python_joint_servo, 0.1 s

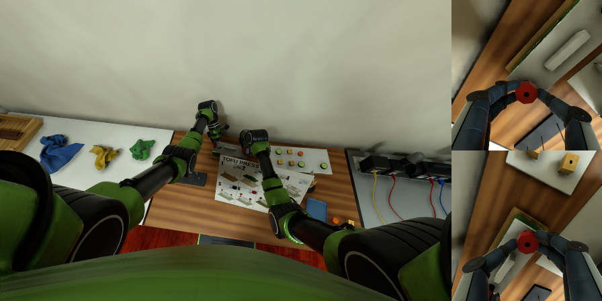R joints -17 10 83 11 -55 164, 572 -54 108, -1 0 -100, -87 -50 1, 25, tips 0 -22 144, 12 21 146, -12 20 146. L joints -7 35 45 25 -112 41, 596 113 107, 0 0 -100, -86 -51 1, 25, tips 0 23 145, 12 -19 146, -12 -20 146. Torso joints 829. Base. Camera 100 6 956, 47 5 -88, 10 -99 0
right.servo_j([-0.295, 0.182, 1.453, 0.184, -0.962, 2.863])
right.gripper.move(0.025)
right.move_thumb(0.000, -0.022, 0.144)
right.move_index(0.012, 0.021, 0.146)
right.move_middle(-0.012, 0.020, 0.146)
left.servo_j([-0.123, 0.614, 0.789, 0.442, -1.954, 0.711])
left.gripper.move(0.025)
left.move_thumb(0.000, 0.023, 0.145)
left.move_index(0.012, -0.019, 0.146)
left.move_middle(-0.012, -0.020, 0.146)
torso.move(0.829)
base.move(0.000, 0.000, 0.000)

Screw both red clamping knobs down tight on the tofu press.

right.servo_j([-0.301, 0.181, 1.456, 0.169, -0.958, 2.872])
right.gripper.move(0.010)
right.move_thumb(0.000, 0.001, 0.135)
right.move_index(0.012, 0.003, 0.139)
right.move_middle(-0.012, 0.002, 0.140)
left.servo_j([-0.123, 0.614, 0.791, 0.442, -1.956, 0.709])
left.gripper.move(0.010)
left.move_thumb(0.000, 0.006, 0.139)
left.move_index(0.012, -0.009, 0.142)
left.move_middle(-0.012, -0.006, 0.141)
